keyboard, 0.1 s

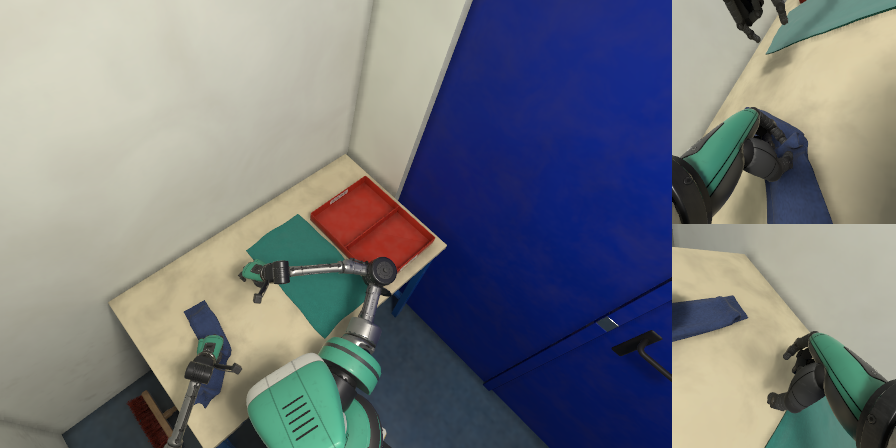R -162 1376 607, -3 100 1, -87 -3 49, 39, tips 14 9 124, 15 84 125, 7 43 74, -10 40 66, -21 39 59. L -258 1467 393, 0 100 2, 0 2 -100, 0, tips 16 -36 120, 17 -58 121, 6 -44 71, -10 -40 63, -21 -40 57. Base. Camera 1481, 8 84 53, 100 -9 0

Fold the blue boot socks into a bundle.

R> x1 L> w1 x1 thumb 0 1 1 little 1 -1 -1
